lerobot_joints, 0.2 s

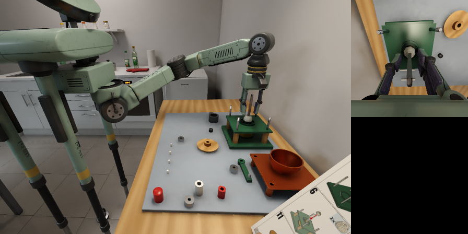R joints -39 110 81 72 74 105 54, 806 -1 152, 0 1 -100, -100 3 0, 39. Torso joints 611. Base. Camera 551 -617 429, -7 89 -45, 100 6 -4
{"j1.pos": -38.5, "j2.pos": 110.0, "j3.pos": 80.6, "j4.pos": 72.4, "j5.pos": 73.5, "j6.pos": 104.7, "j7.pos": 54.4, "grip.pos": 33, "t1.pos": 611.2, "forward.pos": 0.0, "left.pos": 0.0, "turn_left.pos": 0.0}

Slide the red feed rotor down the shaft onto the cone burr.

{"j1.pos": -36.7, "j2.pos": 112.9, "j3.pos": 79.4, "j4.pos": 67.5, "j5.pos": 72.3, "j6.pos": 107.9, "j7.pos": 56.2, "grip.pos": 33, "t1.pos": 611.2, "forward.pos": 0.0, "left.pos": -0.2, "turn_left.pos": 0.0}
